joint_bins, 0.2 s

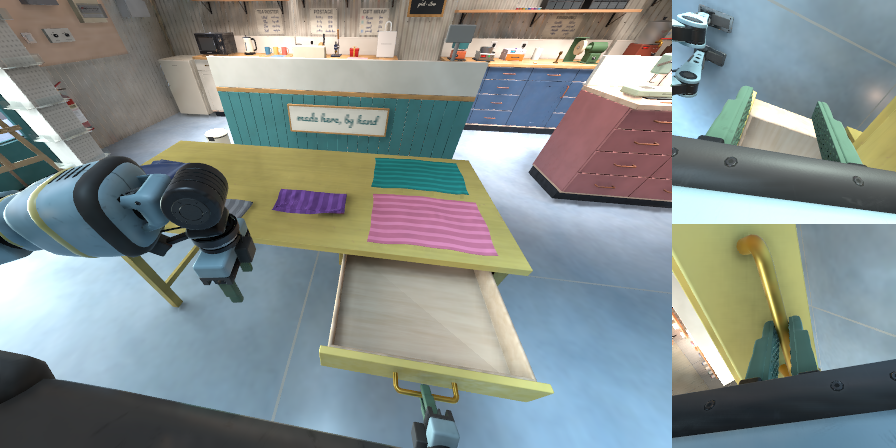R joints 45 43 -103 117 -46 -85 19, 314 -178 714, 87 0 -49, -49 0 -87, 12. L joints 107 57 -85 127 89 -92 -10, 392 237 979, 0 0 -100, 99 17 0, 60. Torso joints 450. Base. Head 9 43. Camera 172 12 1369, 72 11 -68, 15 -99 0

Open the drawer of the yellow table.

126 128 127 129 126 126 128 1 128 128 128 128 128 128 128 139 128 128 128 128 128 128
